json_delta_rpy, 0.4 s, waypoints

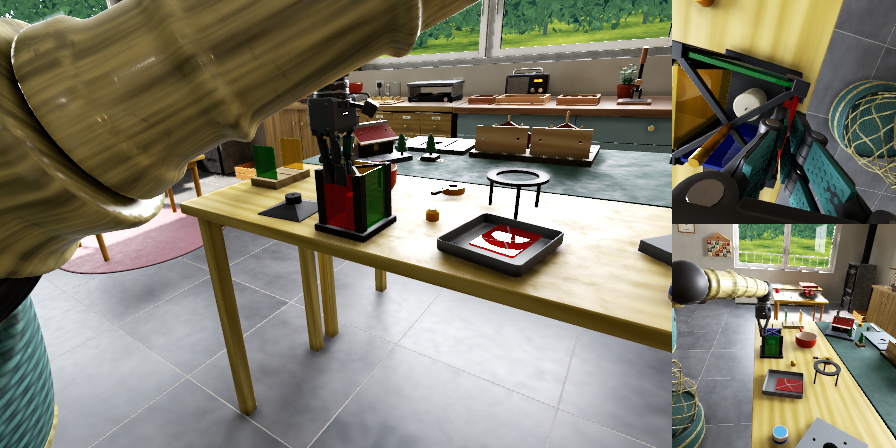R 645 -279 126, 0 -1 -100, -96 27 0, 5. Camera -37 -575 334, 84 38 -38, 38 -92 -7

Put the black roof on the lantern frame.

{"arm": {"position": {"x": -0.1, "y": -0.6, "z": 26.8}, "rotation": {"roll": 0.1, "pitch": 0.0, "yaw": 0.0}, "grip": 0.16}}
